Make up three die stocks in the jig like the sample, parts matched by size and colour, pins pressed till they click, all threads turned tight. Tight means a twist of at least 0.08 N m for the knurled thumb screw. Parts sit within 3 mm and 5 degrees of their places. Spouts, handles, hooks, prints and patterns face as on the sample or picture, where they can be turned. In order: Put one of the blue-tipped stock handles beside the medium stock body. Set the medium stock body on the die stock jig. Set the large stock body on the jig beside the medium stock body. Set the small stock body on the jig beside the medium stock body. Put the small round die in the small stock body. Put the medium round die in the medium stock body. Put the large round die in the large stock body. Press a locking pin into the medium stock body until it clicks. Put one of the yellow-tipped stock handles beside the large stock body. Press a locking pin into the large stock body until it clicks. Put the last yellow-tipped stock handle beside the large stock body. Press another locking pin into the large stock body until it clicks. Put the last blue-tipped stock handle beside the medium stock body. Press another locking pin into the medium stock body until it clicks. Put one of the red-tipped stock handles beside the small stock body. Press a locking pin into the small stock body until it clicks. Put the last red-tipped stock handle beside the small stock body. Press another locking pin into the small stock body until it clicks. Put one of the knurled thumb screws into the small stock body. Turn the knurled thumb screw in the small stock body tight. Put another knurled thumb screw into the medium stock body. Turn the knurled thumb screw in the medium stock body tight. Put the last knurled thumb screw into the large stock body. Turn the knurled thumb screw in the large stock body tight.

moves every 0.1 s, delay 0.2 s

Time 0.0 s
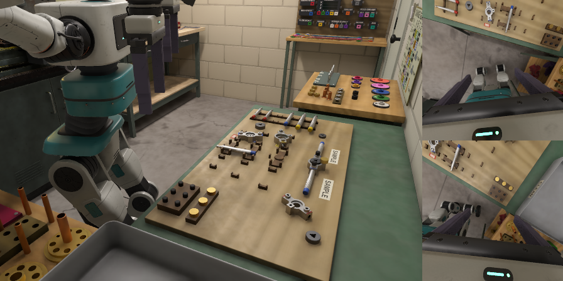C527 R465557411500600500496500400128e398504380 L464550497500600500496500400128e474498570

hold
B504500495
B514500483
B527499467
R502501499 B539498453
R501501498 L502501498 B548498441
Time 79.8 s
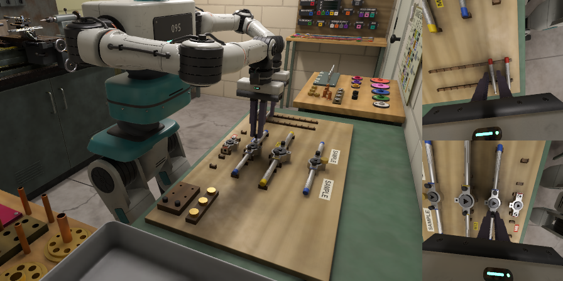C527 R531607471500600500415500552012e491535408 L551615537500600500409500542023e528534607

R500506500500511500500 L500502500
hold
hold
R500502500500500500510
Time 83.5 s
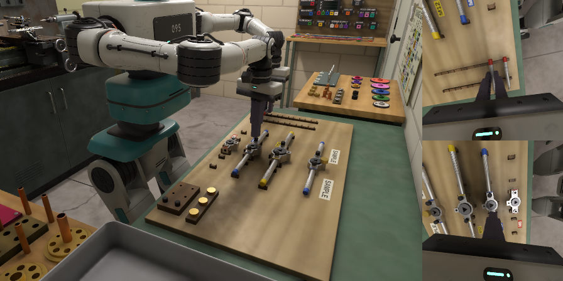C527 R528604466500600500423500564021e488534402 L549608534500600500420500561011e529533606

R468500456500495500500 L483499476500552500500e516497482
R466500454500495501500 L481500475500555500500
R466500454500495501500 L482500475499555500500
R466501454500495501500 L482500476499555501500
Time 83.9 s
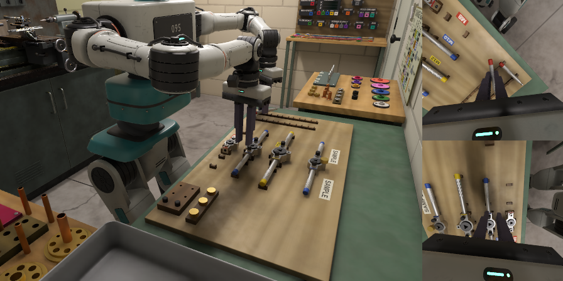C527 R516603450501600500420501560023e473533384 L543608525500600501473500596011e536532598

R466501455500495501500 L482500476500555500500
R466500455499495501500e446496475 L482500475500555500500e517499472
R466500454499495501500e444495480 L482500475500555500500e516496471
R466500454500495501500e440497484 L482500476500555500500e514496470
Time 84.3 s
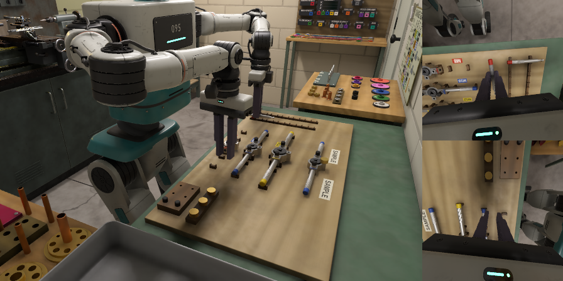C527 R500603427501600500415501553023e450533370 L534608513500600500562500578011e543532587

R466500455500495501500e439497489 L482500476499555500500
R467501456499495501500 L483500476500554501500
R469502458499496501500 L484501477500551501500
R474506465500497501500 L486504482500542500500
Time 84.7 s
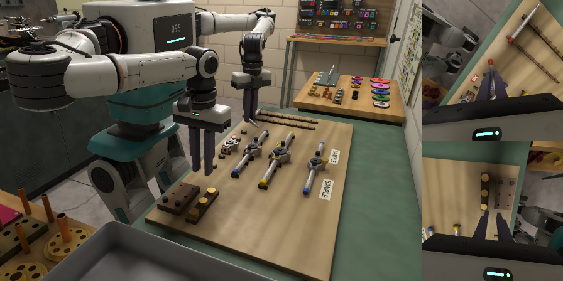C527 R487603410501600501412500547023e423531365 L528608504501600500599500517011e549531574

R481509474500497500500 L490507487499531500500
R489510485 L495509492499518500500
R496509494 L498508497500507500500
R499506498 L499506499500502500500
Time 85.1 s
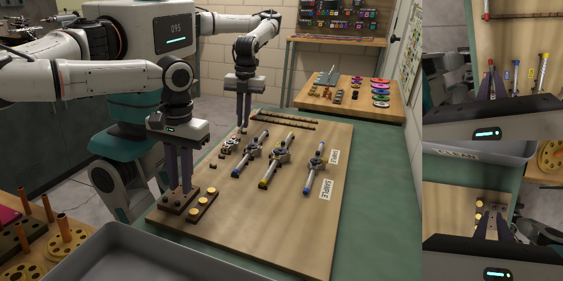C527 R477606396500600501409500542023e408532366 L522610496500600500592500461011e551533565

R500504500 L500504500
hold
hold
hold
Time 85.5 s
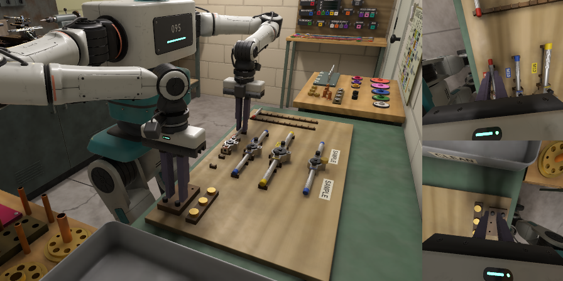C527 R477609395500600500409500542023e408533366 L522613496500600500591500458011e551534565

R500505500 L500503500
R500510500 L500507500
R500510500 L500507499
R500508500500500500483 L500506499
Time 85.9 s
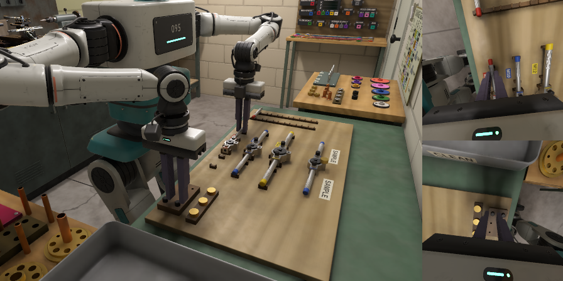C527 R477611395500600500409500542023e408533366 L522614496500600500591500458011e551535565

R500505500 L499503498
R500503500 L498501496
L496501493
L495501492
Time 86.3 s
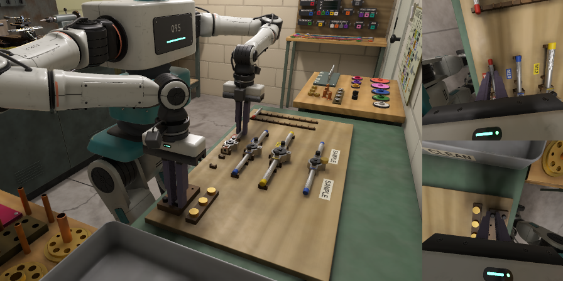C527 R477613395500600500409500542012e409534366 L522615495500600500591500458011e551536563

L495501491
L496501492
L497501494
L498501496
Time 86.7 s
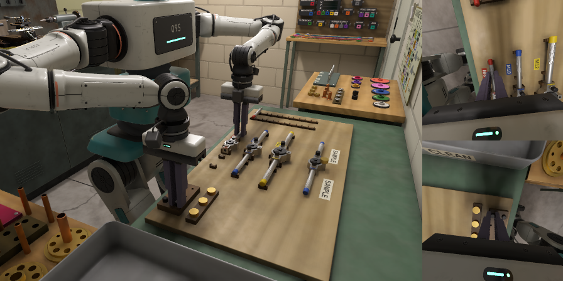C527 R477613395500600500409500542012e409534366 L520615491500600500591500458011e552536559

hold
R500501500500500500500
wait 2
L499500496500500501510
hold
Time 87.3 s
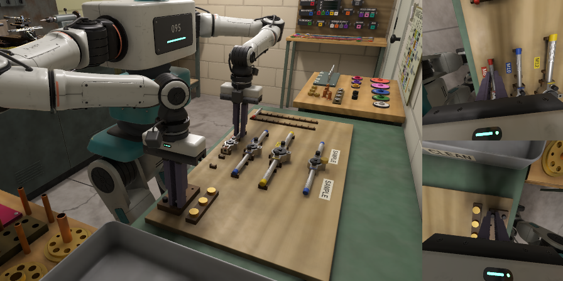C527 R477613395500600500409500542012e409534366 L520615491501600500591500458011e552536558

L499499496
hold
R500501499
L500500500
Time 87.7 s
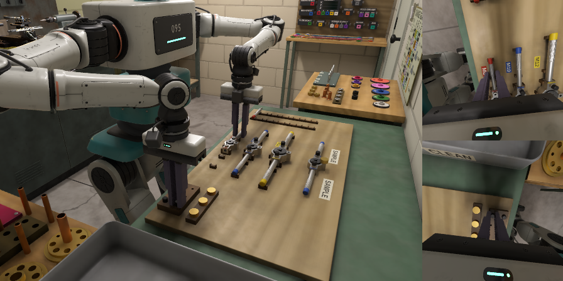C527 R477613395500600500409500542012e409534366 L519615490500600500591500458021e552536557

hold
hold
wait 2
R500494500 L500493500e500493499
R501485501 L500485501500500500505
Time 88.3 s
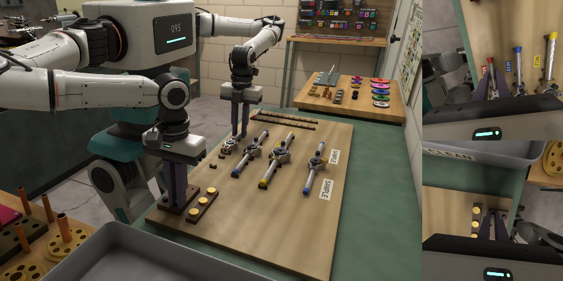C527 R477613395500600500409500542012e409534366 L519615490500600500591500458021e552536557

R503478506 L501482504
R506477514 L504485509
R513481526 L508491517
R518488539 L511496524
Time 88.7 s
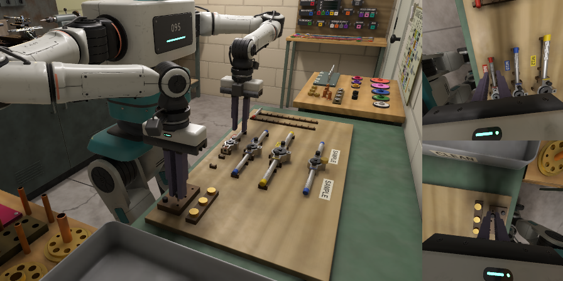C527 R479604399500600500409500542012e411532365 L520608493500600500591500458026e552532560

R523494550e557498498 L513499530
R526498555e567498504 L515500534
R527500557e570499511 L515500536
R527500559 L515500537
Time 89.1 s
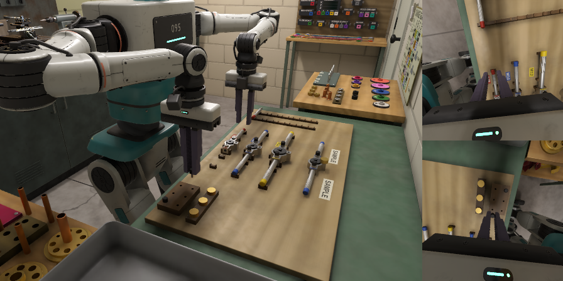C527 R487602418500600499409500542012e434531366 L525607505500600500591500458026e548531576

R526500559 L516500537
R526500559 L516500536
R527500558 L516500536
R527500558 L515501536
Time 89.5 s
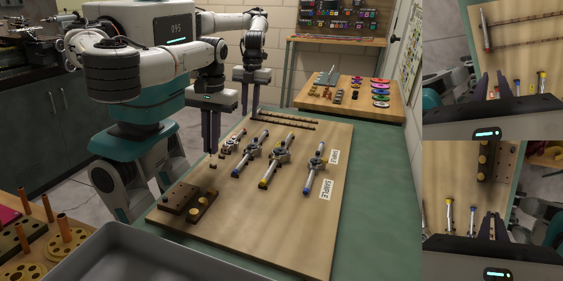C527 R498602444499600499409500542012e464532377 L532607521500600500591500458026e538531595

R527500557e547499546 L515501535
R525501554 L514500533
R521502544 L512502527
R516504533 L509504520
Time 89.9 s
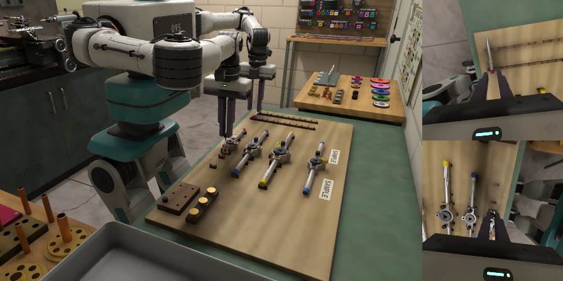C527 R509602469499600499409500542012e485532398 L538607536500600500591500458026e525531610

R510506518 L505505511
R504507508 L502506505
R501505502 L501505501
R501503500 L500503500
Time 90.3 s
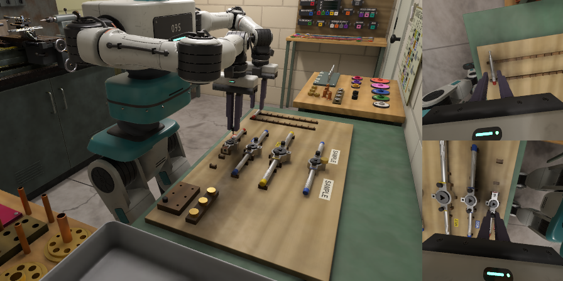C527 R514604479500600500409500542012e491533407 L541609542500600500591500458026e520532613

hold
hold
hold
R500502499 L501506500
R500505499500501500500 L501512500
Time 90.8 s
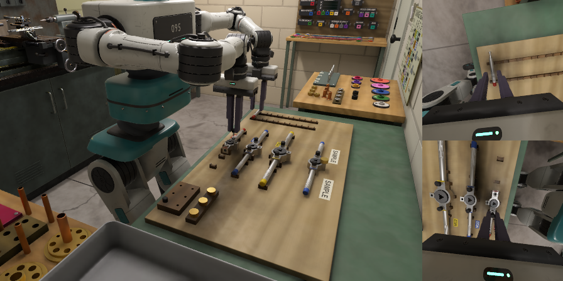C527 R514605479500600500409500542012e491534407 L541610542500600500591500458026e520532613

R500507500500508500500 L500512500
R500507500500515500500 L500509500500500500474
R500507500500518500500 L500506500
R500506500500517500500 L500504499
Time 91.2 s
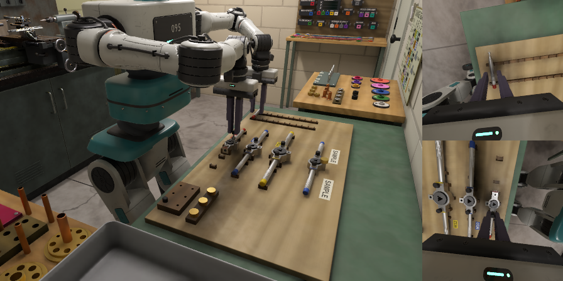C527 R514607478500600500413500550012e491535407 L541614542500600500591500458026e521533613

R500505500500511500500
hold
hold
R500502500500500500510
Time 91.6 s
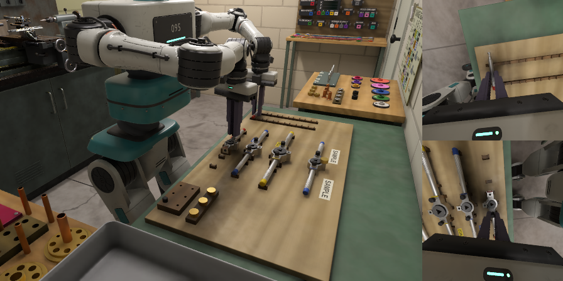C527 R514608478500600500425500566012e491536407 L541616542500600500591500458011e521533613

R500501500500500500507
hold
hold
hold
hold
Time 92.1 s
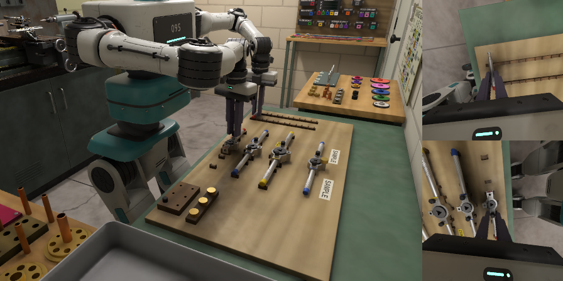C527 R514608478500600500425500566019e491536407 L541616542500600500591500458011e521533613

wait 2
R500494500
R500489500
R500490500
R500493500500500500482
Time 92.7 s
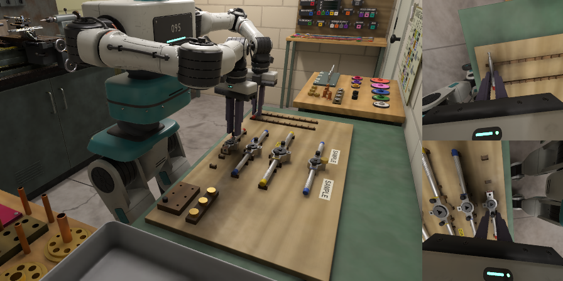C527 R514605478500600500425500566019e491535407 L541616542500600500591500458011e521533613

R500497500
R500501500
hold
hold
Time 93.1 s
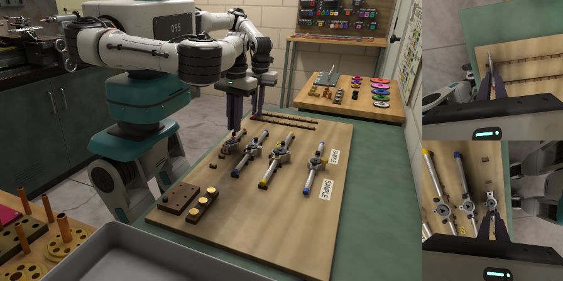C527 R514604478500600500425500566000e491534407 L541616542500600500591500458011e521533613

hold
R500503500
R500505500
R500508500
R500509500
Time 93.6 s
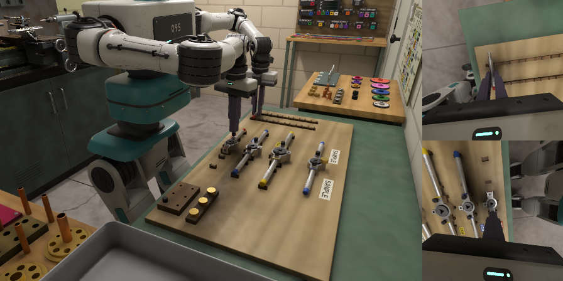C527 R514606478500600500425500566000e491535407 L541616542500600500591500458011e521533613

R500511500
R500514500
R500513500
R500512500
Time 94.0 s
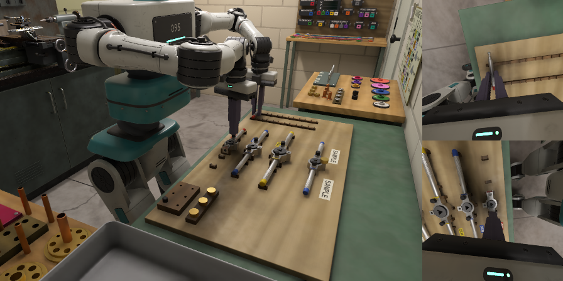C527 R514607478501600500425500566000e491536407 L541616542500600500591500458011e521533613

hold
R500512500500500501500
hold
hold
R500505500 L501493500
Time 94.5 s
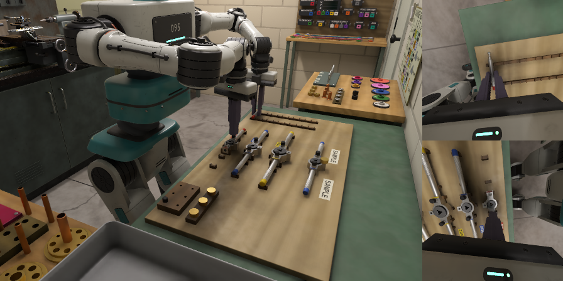C527 R514608478500600500425500566000e491536407 L541616542500600500591500458011e521533613

R499498499500499500523 L500484499
R497493495 L498477494
R493488488500498500500 L494475487
R487491477500496500500 L488480473
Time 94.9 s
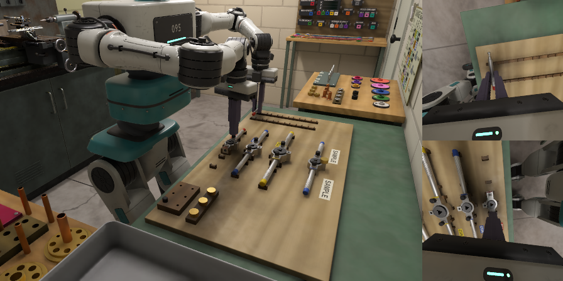C527 R513606478500600500424500565004e490535406 L540610541500600500591500458011e521532613

R482497467500494500500 L482488461
R477500459500492500500 L478494451
R473500454500491501500 L475498445
R472500452500490501500 L473500442
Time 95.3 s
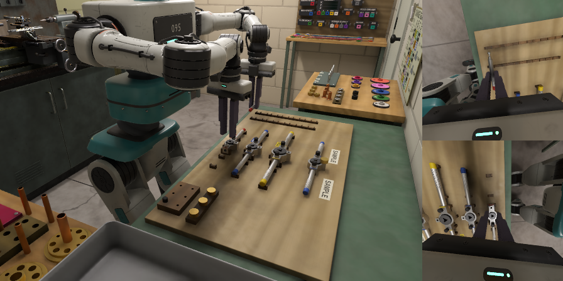C527 R506604464501600500419501558023e482533393 L534604525500600501591500458011e535531600

R472501452500490501500 L473501442
R471501452500491501500 L474500442
R471500452499491501500 L474500442
R472500452499490500500e440494474 L473500442e508480427
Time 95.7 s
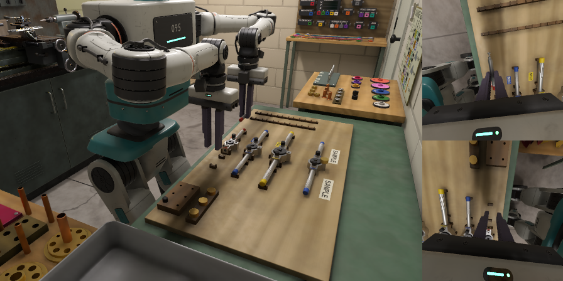C527 R494604443500600501411500546023e461533375 L523604500500600501591501458011e550533569

R473500452500491500500 L473500443
R472500452500491501500 L475499443
R472500452499491501500 L474501443
R473501453499491500500 L475504443
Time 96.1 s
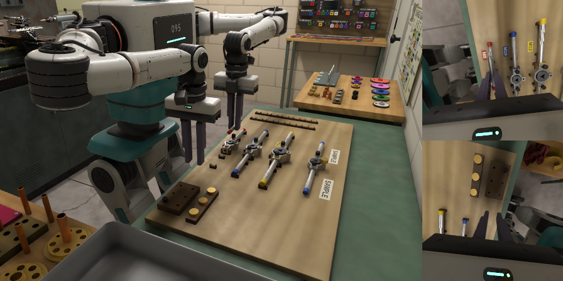C527 R482604422500600501406500533023e432532365 L511604475500600501591501458011e551529538

R474502455499491500500 L476507446
R478504463499492501500 L480511456
R484507473499494501500 L486514468
R491509485 L494514482
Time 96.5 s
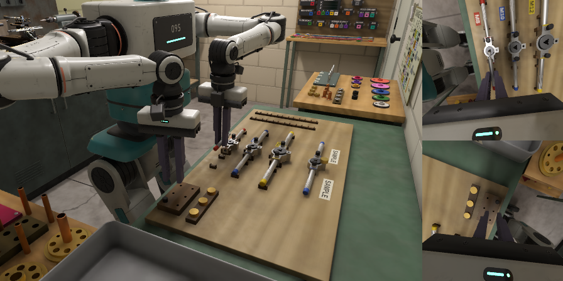C527 R472605403501600500402500520023e406532366 L501607452500600501591501458011e543532514

R497509494500499500500 L498512493
R500506498 L500508498
R500504499 L501505499
hold
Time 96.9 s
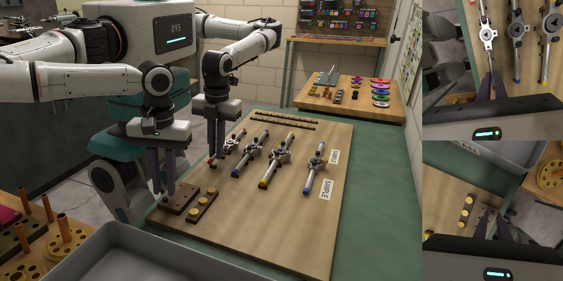C527 R469608398500600500402500517023e401532367 L499612447500600500591500458011e540535509

R500501501
hold
hold
R500505500 L500504501
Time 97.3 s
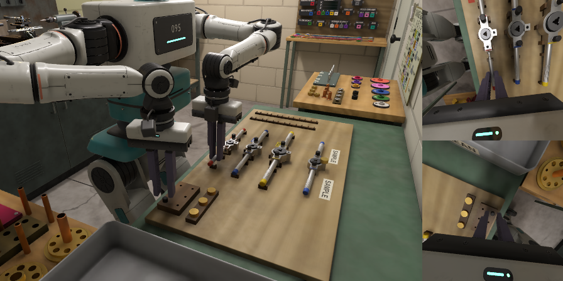C527 R469609399500600500402500517023e401532367 L499612447500600500591500458011e540535509

R500509500 L500507501
R500509500 L500508501
R500508500500500500483 L500506500
R500506500 L501503502
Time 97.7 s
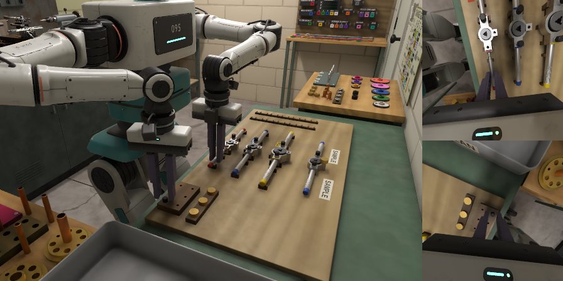C527 R469612399500600500402500517023e402533367 L499615447500600500591500458011e540536509

L502501504
R500501500 L503501507
L504501509
L504501509
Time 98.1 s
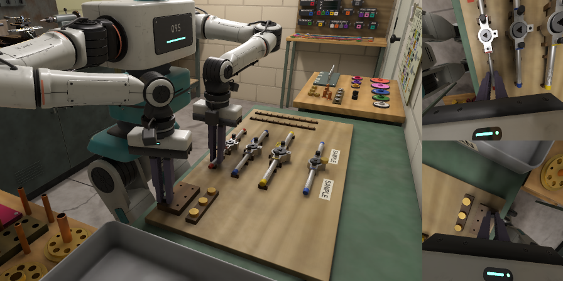C527 R469613399500600500402500517012e402533367 L500616449500600500591500458011e541537511

L504501508
L503501506
L503501505
hold
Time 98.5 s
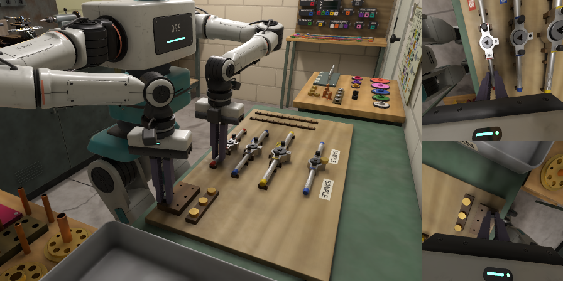C527 R469613399500600500402500517012e402533367 L502616452500600500591500458011e543536514

hold
L502500503501500499510
L501499503
hold
hold
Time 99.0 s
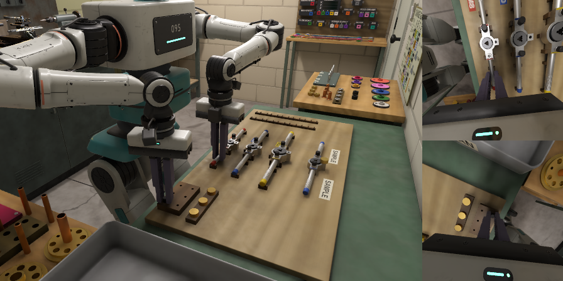C527 R469613399500600500402500517012e402533367 L502615452500600499591500458011e543536514

hold
L500500499
L500500499
hold
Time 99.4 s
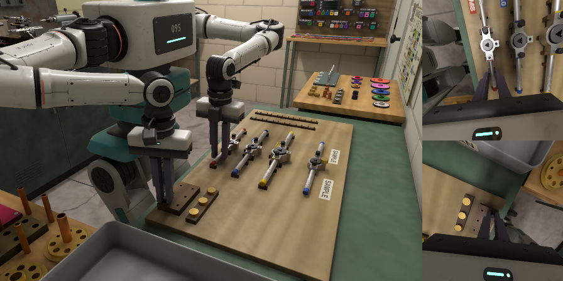C527 R469613399500600500402500517012e402533367 L502615453500600500591500458021e543536514

hold
hold
R500493500 L500492500
R500484500 L500484501
R503478504 L503477506
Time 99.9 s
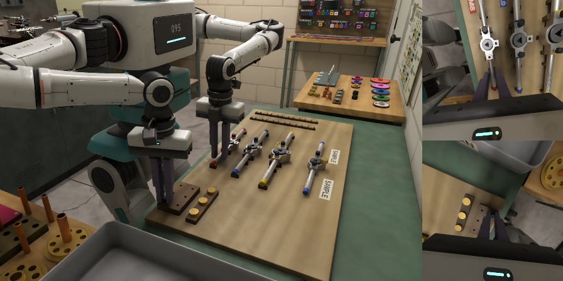C527 R469611399500600500402500517012e402533367 L502613453500600500591500458021e543535514

R507477511500501500500 L507475513
R513481522500503501500e528494493 L513480524e505493510
R519488532500504501500 L518486536
R524495539500504500500 L522494546e518491552
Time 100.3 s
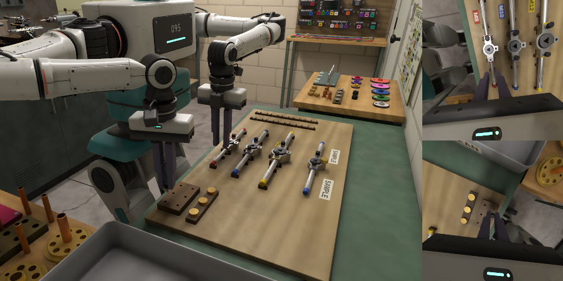C527 R472603404500600500402500520012e407531366 L505604458501600501591499458021e546531520

R527499545500505500500 L525498552e515492558
R528500546500505500500 L526500553e510497561
R528500546501505499500 L527501554e505497566
R528500547501505499500e562499517 L526500554
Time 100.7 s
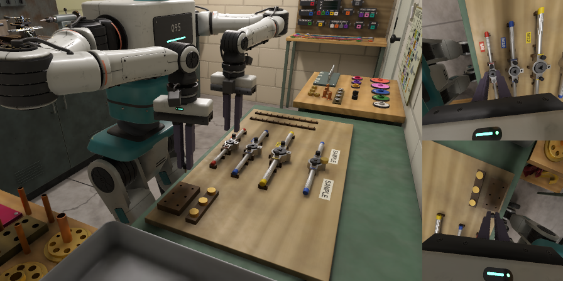C527 R483602422499600499404500526012e435531366 L515602480500600499591499458021e552528545

R528499547501506499500e561498522 L526499554
R528500546500506500500e558500526 L526500554
R528501546500505500500e553502530 L526501554
R527500545501505499500e547501534 L526500552
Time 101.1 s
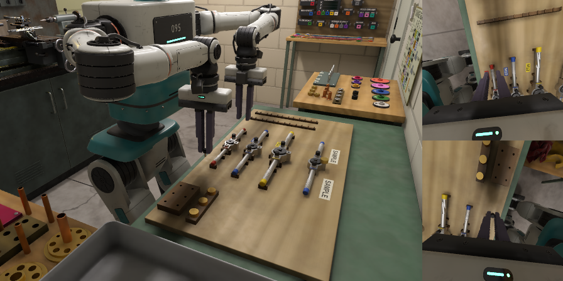C527 R495602443499600499406500535012e462531376 L526602504500600500591500458021e548527576

R525500543501505499500 L524500549
R521502535500504499500 L519502541
R515504525500502499500 L515504530
R509505514501501499500 L509506517
